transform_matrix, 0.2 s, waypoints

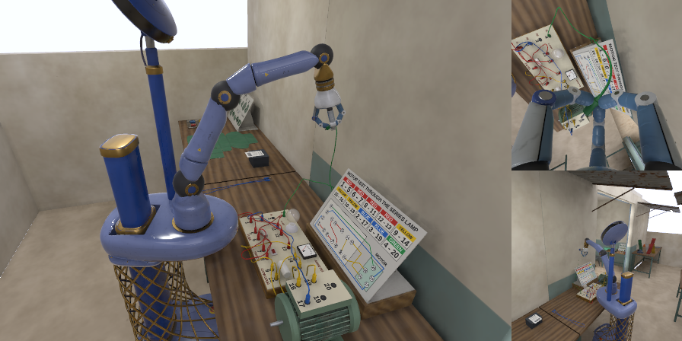R 567 103 546, 26 5 -96, 83 -53 19, 7, tips 0 -14 131, 7 7 129, -6 8 130. Base. Camera 338 -886 909, -4 88 -48, 100 4 1
matrix: 0.498 0.827 0.261 0.567 0.848 -0.527 0.053 0.103 0.181 0.194 -0.964 0.546; gripper: 0.007; thumb: 0.000 -0.014 0.131; index: 0.007 0.007 0.129; middle: -0.006 0.008 0.130
base: 0.000 0.000 0.000

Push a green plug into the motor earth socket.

matrix: 0.512 0.817 0.265 0.582 0.845 -0.535 0.019 0.039 0.157 0.214 -0.964 0.538; gripper: 0.000; thumb: 0.000 -0.005 0.126; index: 0.001 0.000 0.124; middle: -0.001 0.000 0.124
